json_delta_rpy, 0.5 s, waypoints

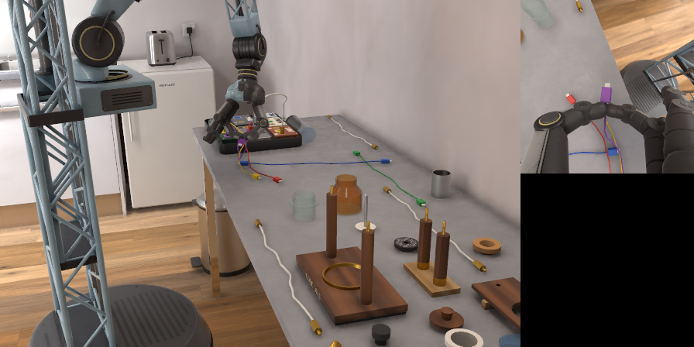R 408 -163 130, -28 -33 -90, -80 60 3, 0, tips 0 -13 158, 30 99 175, 0 6 160, -30 105 172. Base. Camera -250 -1659 599, 41 85 -33, 90 -44 -3

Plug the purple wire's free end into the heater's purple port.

{"arm": {"position": {"x": 27.1, "y": 65.5, "z": 101.8}, "rotation": {"roll": 5.4, "pitch": -6.9, "yaw": -40.1}, "thumb": {"thumb_x": 0.0, "thumb_y": 6.8, "thumb_z": -4.8}, "index": {"index_x": 0.0, "index_y": -0.1, "index_z": 0.1}, "middle": {"middle_x": 0.0, "middle_y": -11.9, "middle_z": -7.1}, "ring": {"ring_x": 0.0, "ring_y": 3.6, "ring_z": -2.7}}, "base": {"forward": 0.1, "left": 0.0, "turn_left": 0.0}}
